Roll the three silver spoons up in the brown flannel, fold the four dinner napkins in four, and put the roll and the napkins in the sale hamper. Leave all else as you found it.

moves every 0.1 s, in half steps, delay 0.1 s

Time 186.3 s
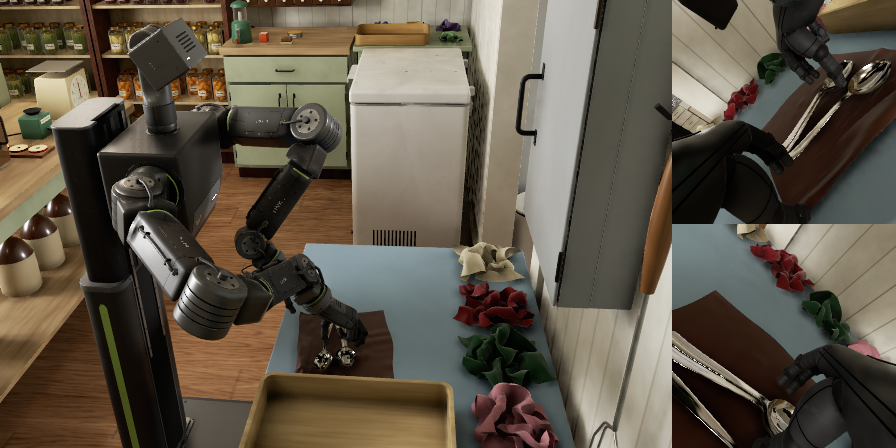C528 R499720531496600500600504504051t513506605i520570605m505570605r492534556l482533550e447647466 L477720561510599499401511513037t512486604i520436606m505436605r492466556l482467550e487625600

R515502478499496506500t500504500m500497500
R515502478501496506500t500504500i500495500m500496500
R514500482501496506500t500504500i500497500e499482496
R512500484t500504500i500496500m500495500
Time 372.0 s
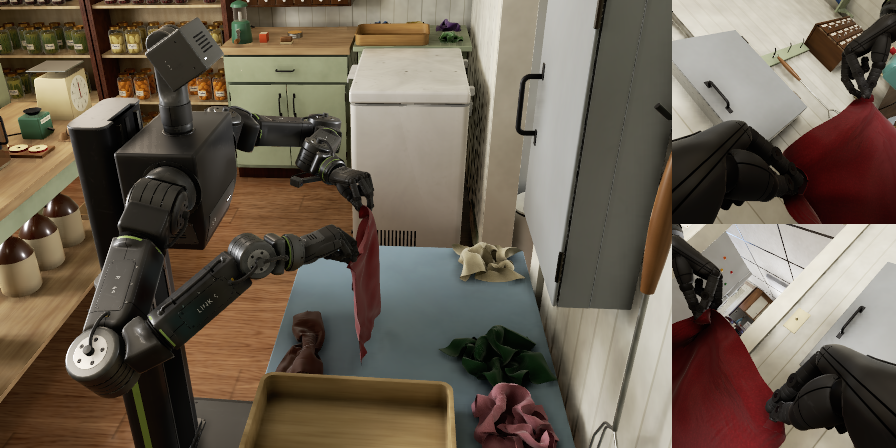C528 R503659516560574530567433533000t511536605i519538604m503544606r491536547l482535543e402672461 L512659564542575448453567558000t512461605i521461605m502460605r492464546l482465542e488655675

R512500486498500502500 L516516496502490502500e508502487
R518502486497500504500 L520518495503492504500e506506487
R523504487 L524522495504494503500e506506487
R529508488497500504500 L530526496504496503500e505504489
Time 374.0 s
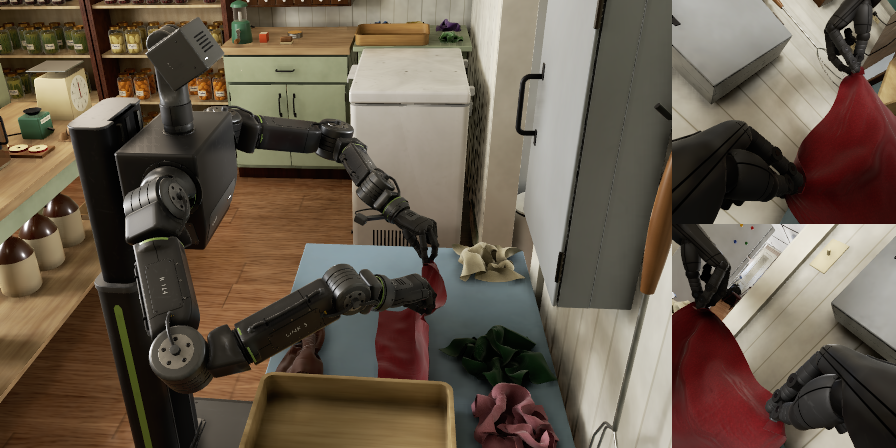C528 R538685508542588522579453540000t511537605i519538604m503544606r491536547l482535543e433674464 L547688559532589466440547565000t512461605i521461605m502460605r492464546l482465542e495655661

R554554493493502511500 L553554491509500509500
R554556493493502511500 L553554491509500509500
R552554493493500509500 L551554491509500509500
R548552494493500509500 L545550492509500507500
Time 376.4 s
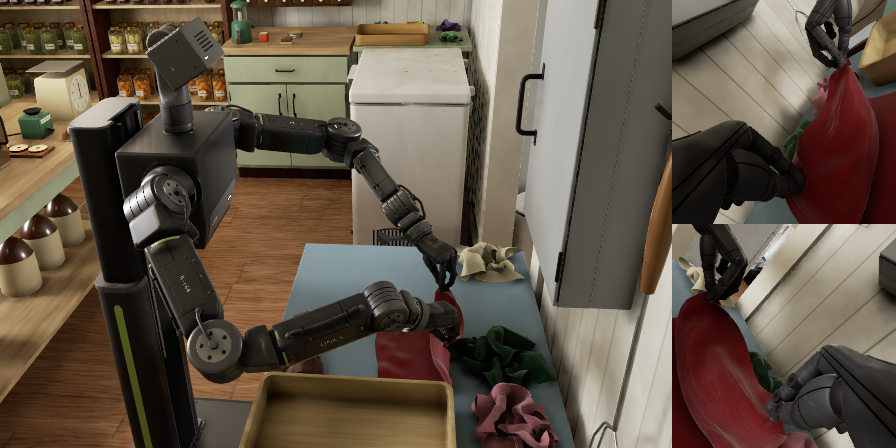C528 R548700507527595515582469548000t511537605i519538604m503545606r491536547l482535543e446677472 L555704557520595477437531572000t512461605i521461605m502460605r492464546l482465542e500651650

R441516512493490511500 L442512506509506509500
R439524514494490513500 L444518505511504509500
R441526512494490513500 L444522505511504509500
R443534513492490513500 L446528505511504509500
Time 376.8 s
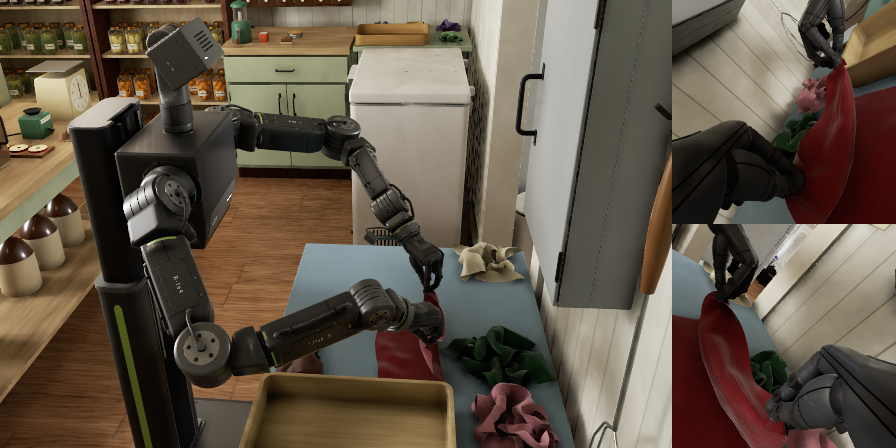C528 R539702509522597513581474552000t511537605i519538604m503545606r491536547l482535543e441676469 L546705558516597481438525575000t512461605i521461605m502460605r492464546l482465542e499650652

R445538511491490511500 L448532507511506509500
R447546511491490511500 L452538506511506511500
R451550510491490511500 L454544506511506511500e501508492
R455552510491490511500 L458544503509504509500e501508492
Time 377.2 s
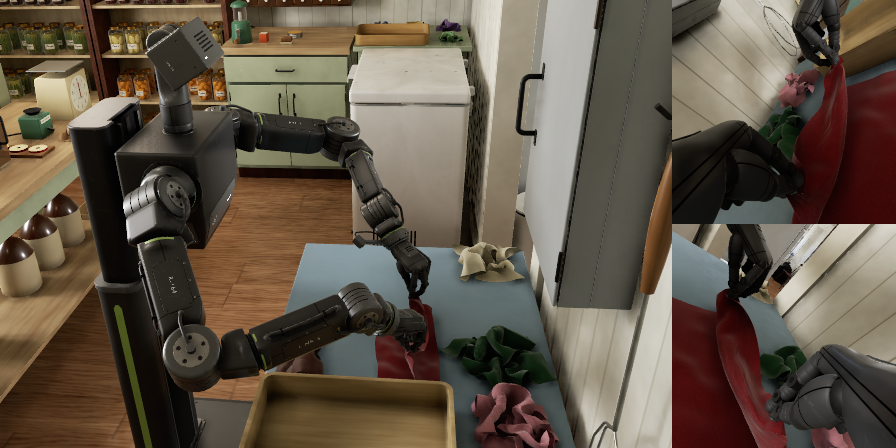C528 R530708510515598510580482557000t511537605i519538604m503545606r491536547l482535543e436676467 L539710559511598486439518577000t512461605i521461605m502460605r492464546l482465542e499651653

R461550509493492511500 L464544505509504507500
R469546506493494509500 L470538504509502507500
R474540505493498509500 L476534503509502507500
R478536505495498507500 L480530503
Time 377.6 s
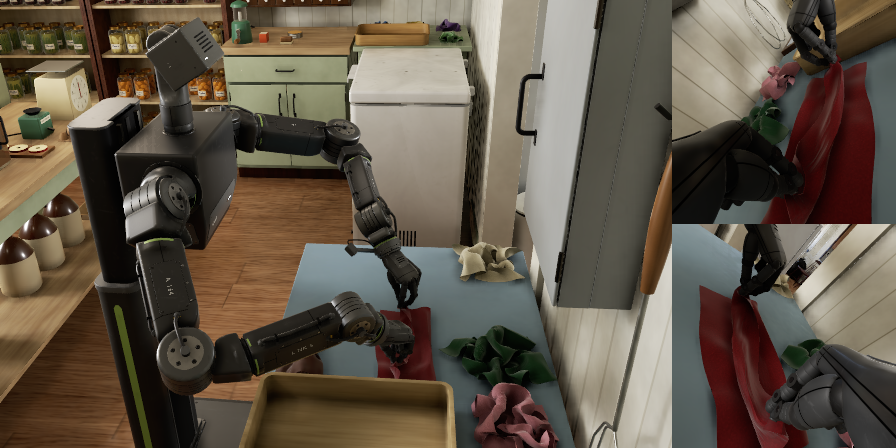C528 R524716511509599507578488561000t511537605i519538604m503545606r491536547l482535543e434677466 L533717559507599491440511579000t512461605i521461605m502460605r492464546l482465542e499653652

R482532504495500507500 L484528502507500505500
R486526504 L488522502
R490518503497500504500 L490518501504500503500
R492510503
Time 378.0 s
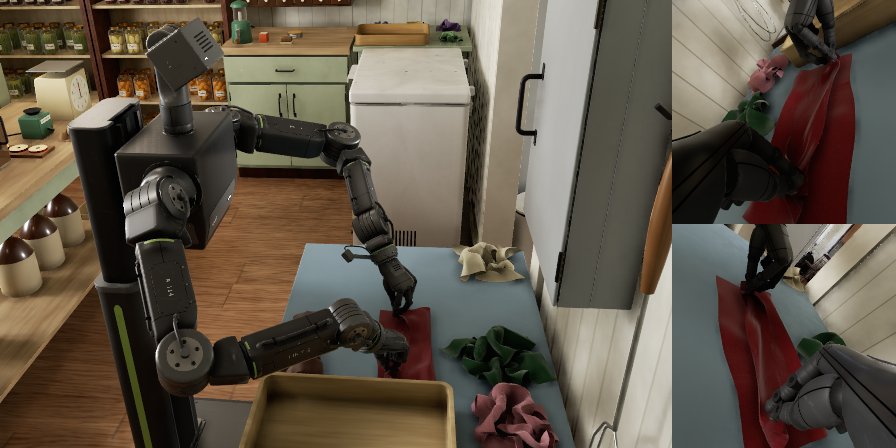C528 R521721511506600504578493562000t511537605i519538604m503545606r491536547l482535543e433678467 L530722560504600495440506580000t512461605i521461605m502460605r492464546l482465542e499654650

hold
L496502503
R498500502
hold
hold
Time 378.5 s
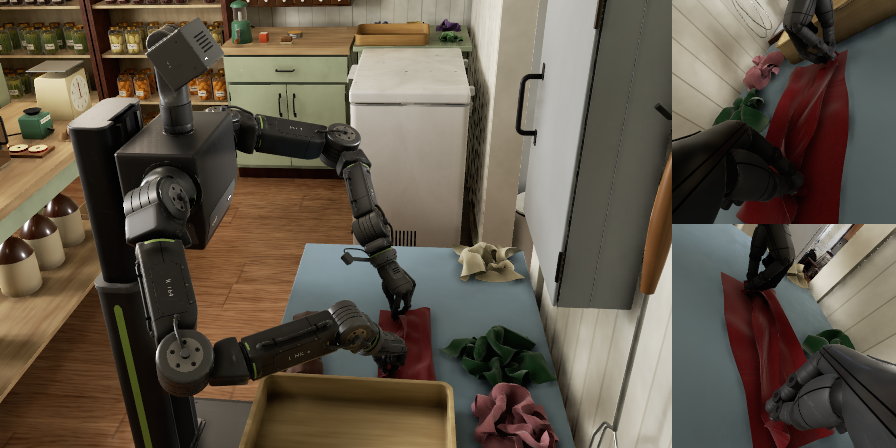C528 R520723512504600503578495562000t511537605i519538604m503545606r491536547l482535543e433678467 L530723560503600496440505580000t512461605i521461605m502460605r492464546l482465542e499655650

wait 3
R498498502
hold
hold
R498502502498500500500 L498502502
R498506502498500502500 L496506503502500502500
R496510503497500504500 L496512503504500501500
R496512503497500504500 L496514501504500503500
R496514503497500504500 L496514501504500503500
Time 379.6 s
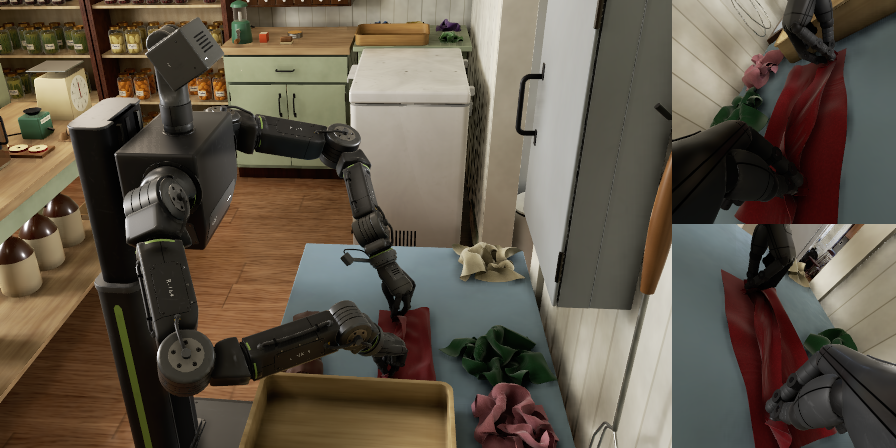C528 R520724512503600503578496562000t511537605i519538604m503545606r491536547l482535543e433678467 L529724560502600497440504580000t512461605i521461605m502460605r492464546l482465542e499655649

R496512501497500504500 L496512501
L496508503
hold
hold
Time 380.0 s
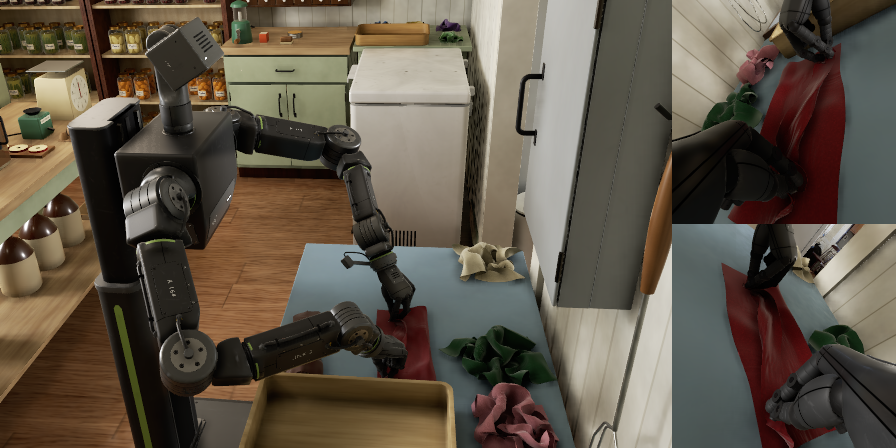C528 R520725512501600501578498562000t511537605i519538604m503545606r491536547l482535543e434679468 L529726560501600499440501580000t512460604i521460605m502460605r492464546l482465542e499656648

hold
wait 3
R496502501 L499500504
Rt503513495i499497499m501491496r500500501l500499501 L497500504t501490496i497506497m503505497r500500501l500500501
R494502499t502503498i501507502m502498498l501499503 L495500507t501501499i499499500m503499499r500501503l500501503
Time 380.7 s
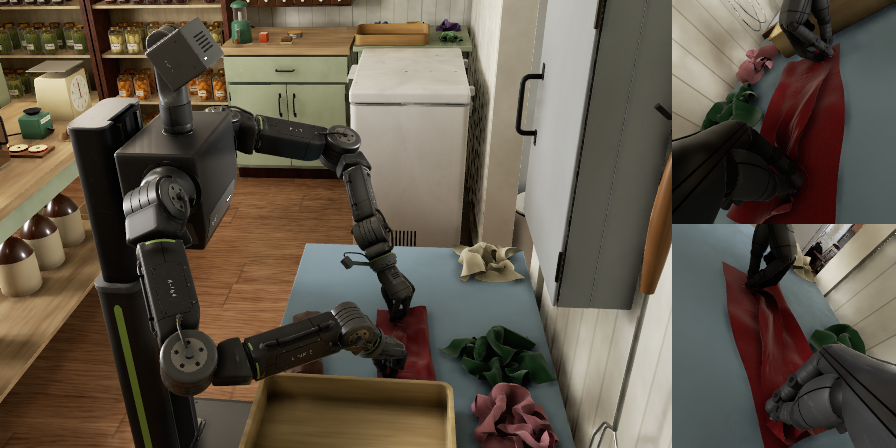C528 R520726512501600501578499562000t511537605i519538604m503545606r491536547l482535543e434679468 L529726560501600499440501580000t513460604i521460605m502460605r492464546l482465542e499656648

R494502499t501499500i501506501m501499499r500498505l500499504 L493500509t500504500i499497500m503497500r500501505l501503505
R492502497t501492500i501510501m501505499r500499504l501498506 L493500509t498512500i499492500m501491499r500502507l500502504
Rt501496500i501505501m501500499r500499503 L493500509t498508501i499498499m501495500
R494500497t501490500i501508500m501505499r500500502 L493500509t497514501i499494499m501490501r500501504l500500501
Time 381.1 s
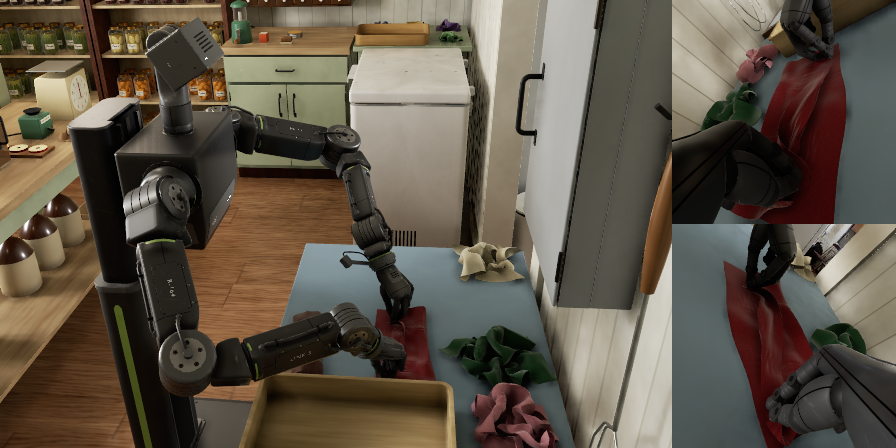C528 R519726511501600501578499562000t512535604i520542606m505546606r492534551l482534547e433679467 L528726561501600499440501580000t515462603i521455606m505457604r492466551l482467547e499656649

R494500499t500494500i500505500m500501500l500500501 L493500509t497510500i499496499m500493501l501500501
R494500497t500489499i499511499m500507500r500500502 L493500507t499511500i498489500m500487501l501500501
R494498499t500493499i499508499m500502500 L493500507t500502500i498493500m500491500l500500501
R494498497t500492500i499513499m500507500r500500502 L493500509t501505501i498489500m500488500l500500502
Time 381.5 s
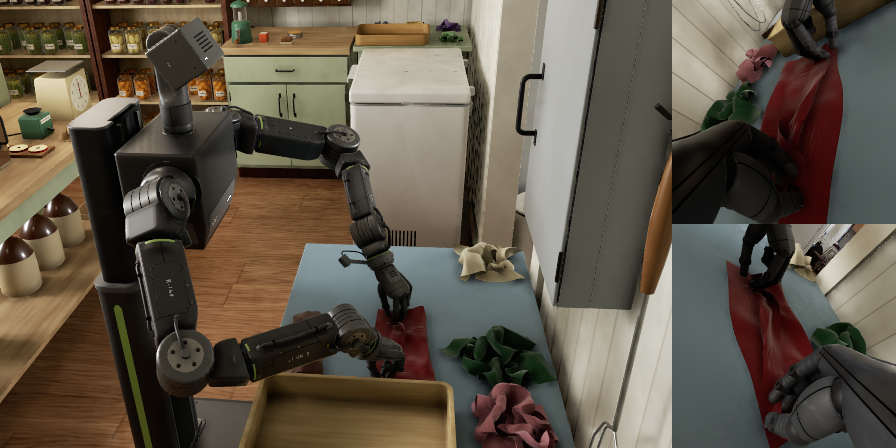C528 R519726511501600501578499562010t513527604i520549605m506550605r492534553l482533550e433678467 L527726562501600499440501580016t512476604i520448604m505447605r492467555l482467548e499656651

R494498499t500498501i500507500 L493500509i499491500m500491500
R494498497t500498501i501504501m500506500r500499501 L493500509t500508500i499487499m500487499
R494498497t500498500i501501501m500505500 L493500509t500506500i500493500m500493500
R494498497 L493500509t500511499i500490499m500491499
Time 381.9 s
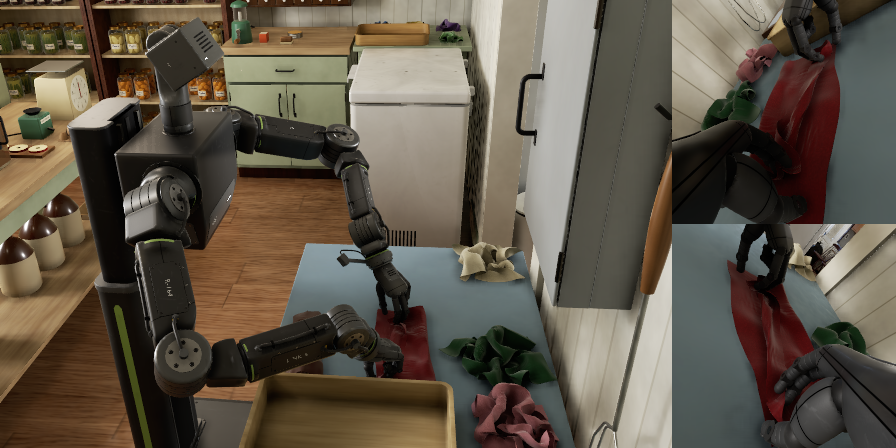C528 R518726510501600501578499562025t513521604i519560605m506557605r492534555l482533550e432678466 L527726563501600499440501580032t513479605i518435604m505434605r492467555l482467550e498656652

R494498499t500498500 L493498509t500510499i501494500
R494494499 L495494507m500496500
R496488501 L497488504t500498500i501499501m500496501
R498480500 L498480502t501490500i501506501m500503501r500500499l500500499
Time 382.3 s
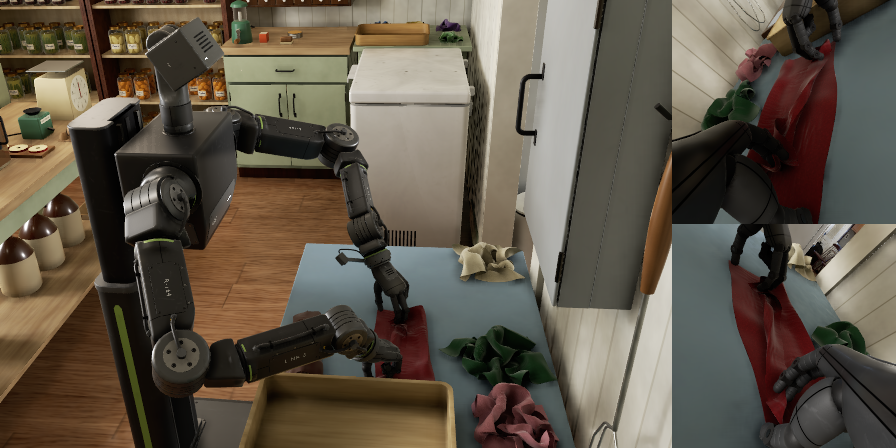C528 R517726510501600501578499562029t513518604i520561605m506560605r492533555l482533550e431678466 L526726564501600499440501580051t512490604i519426604m505426604r492467555l482467550e498656653

R498472502 L498472500t500498501i501504501m500502501r500499500l500500501
R498468502 L498468500i500506501m500505501l500500501e506474501
R498466502 L498468500m500505500r500500501l500500501e506474501
L496476503i500503500m500505500e504480501
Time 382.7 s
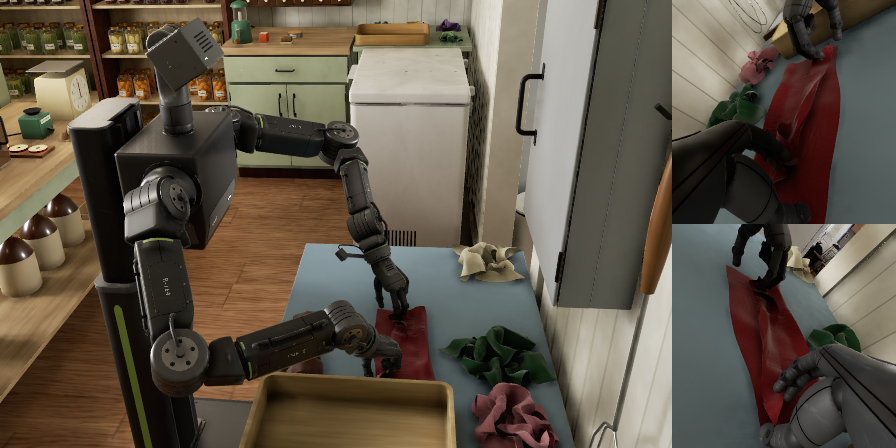C528 R517723510501600501578499562030t513518604i520561605m506560605r492533555l482533550e431676465 L526723564501600499440501580045t513486605i520431605m505428605r492466555l482467550e498654654

R498484500 Lt500497500i500501500m500501500l500500499
Lt500501500m500502500
Lt500501500
hold
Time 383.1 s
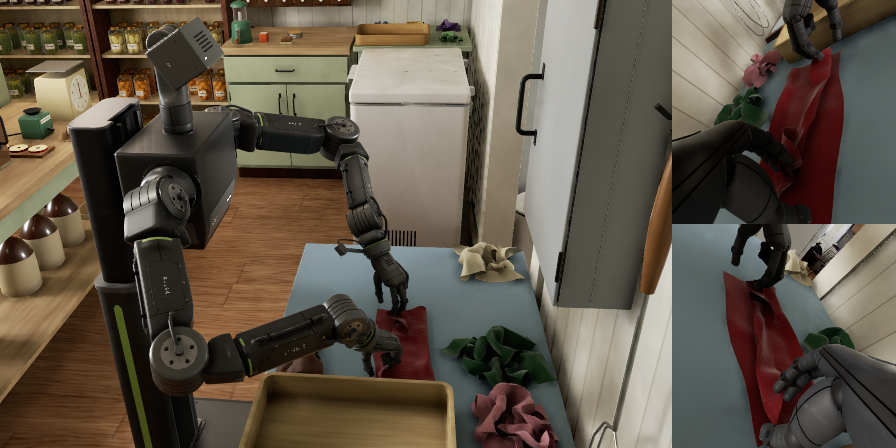C528 R517720509501600501578499562030t513518604i520561605m506560605r492533555l482533550e431675464 L526720564501600499440501580042t512486605i520433606m505432605r492466556l482467550e499652654

hold
R511498507501508494500 L497498506
R526498511505516489500t500505500i500498500m500498500 L496498513
R540498515510526483500t500502500 L493498521
R551498518512534480500t500504500 L491498527
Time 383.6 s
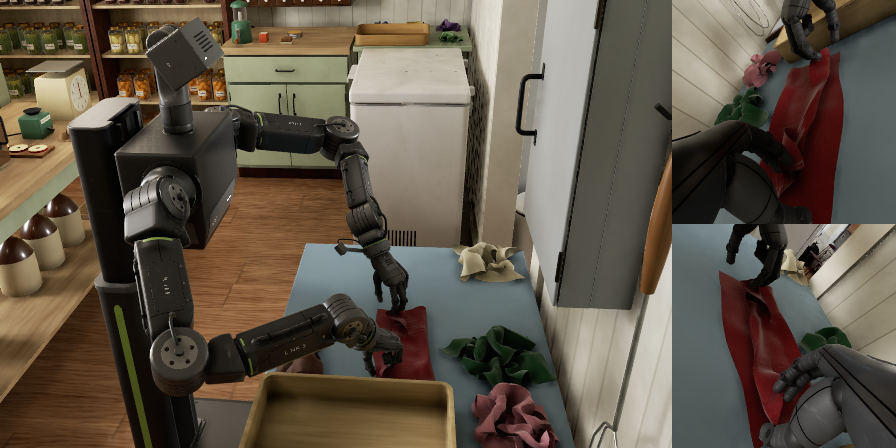C528 R518720510503600501580497560028t513519604i520560605m506560605r492533555l482533550e431676465 L525720565501600499440501580042t512488605i520433606m505433605r492466556l482467550e499652655

R555498521513538476500t500500501i500498500m500499500 L490500530
R557500523513538476500t500504500m500498500 L490500530
R551500522511536478500t500501500 L491500527502498500500
R543500519510530481500t500504499i500498500m500498500 L491500523502496500500
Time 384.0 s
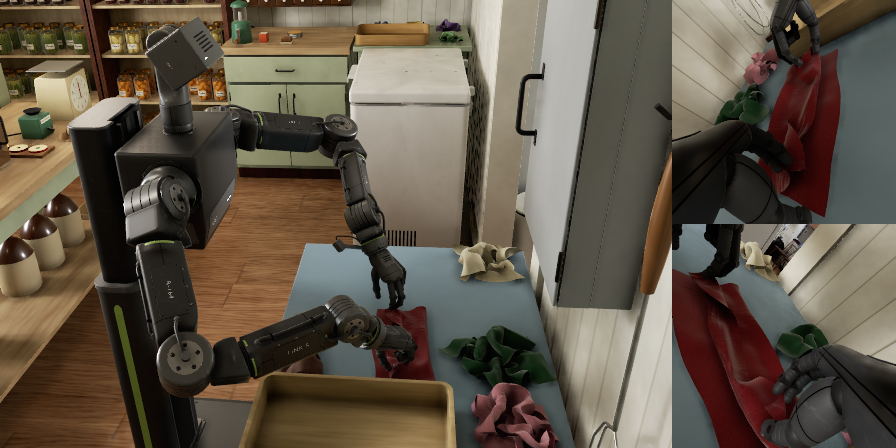C528 R527720513514599506588485544023t513522605i520558605m506558605r492533555l482533550e433681469 L524720569501600499440502580042t512488605i520433606m505433605r492466556l482467550e497651658

R530502516506524485500t500499500i500499500m500499500 L493500521500492500500
R520504514503520490500 L493502521500488500500
R511510511501516494500 L492502519500484500500
R507516509501512496500 L494504519500480500500
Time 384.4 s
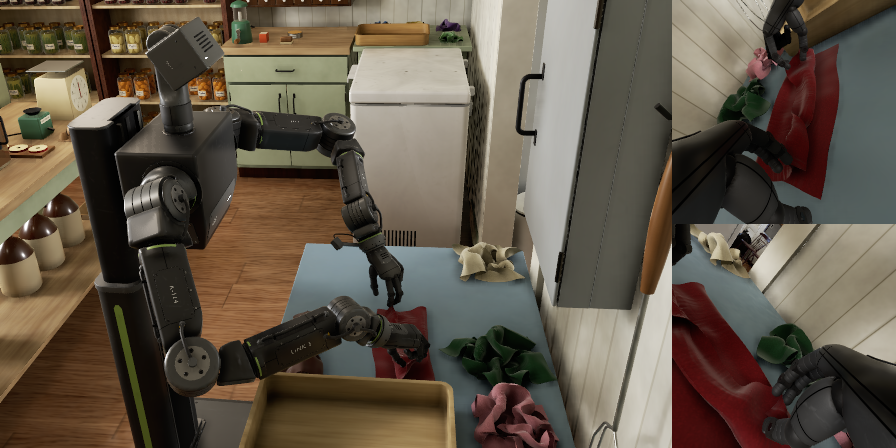C528 R533720515523597508592476530020t513523604i520556605m506556605r492533555l482533550e433687474 L523720572501600499438501578042t512488605i520433606m505433605r492466556l482467550e496652661

R507520507501510496500 L494504517500478500500
R507520505501508496500t500501500 L494504515500480500500
R505520505499506496500i500499500 L495504511500482498500
R503516504 L495504509500486498500
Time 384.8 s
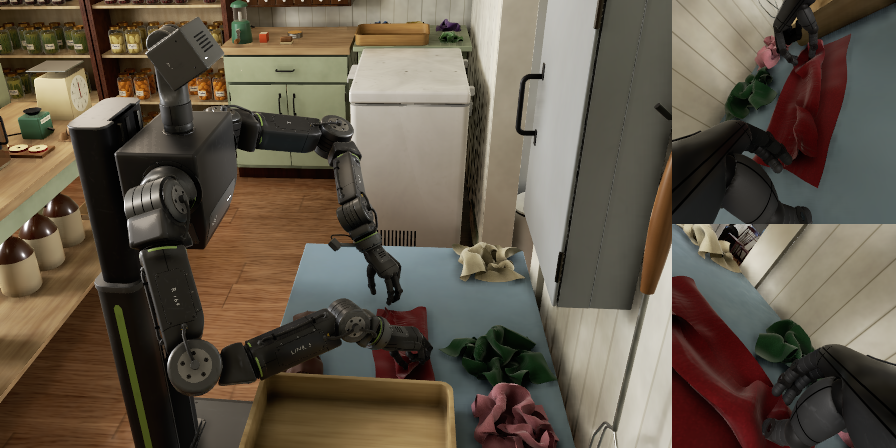C528 R535723516526596507593474524021t513523605i520556605m506556605r492533555l482533550e433690478 L523721575501600499430501571042t512488605i520433606m505433605r492466556l482467550e495654663

R501510504500504498500
hold
L498498502500498500500
hold
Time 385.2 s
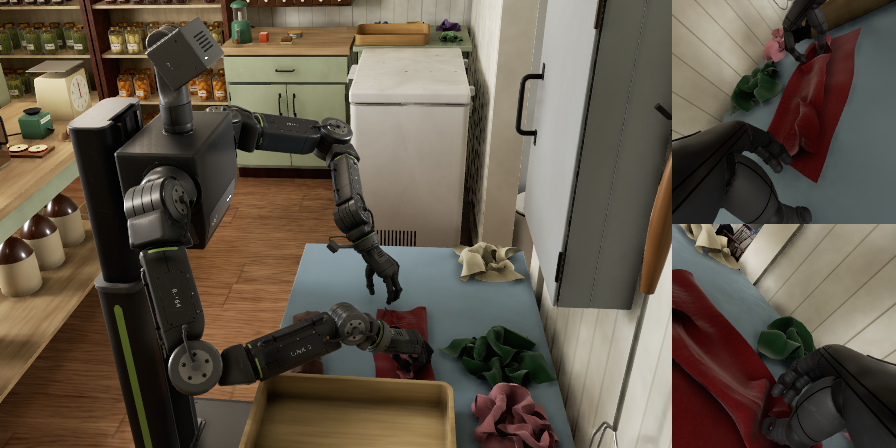C528 R535725517527596506593472522020t513523605i520555605m506556605r492533555l482533550e433692480 L522721576502600499426502567042t512488605i520433606m505433605r492466556l482467550e494656664

hold
Rt500499500
L500498498t500497500i500503500m500503500
L501494492498508498500t501496500i500502500m500502500r500500499
L504490481493516495500t500498500i500502500
L506486469491524491500t500498500i500502500m500501500
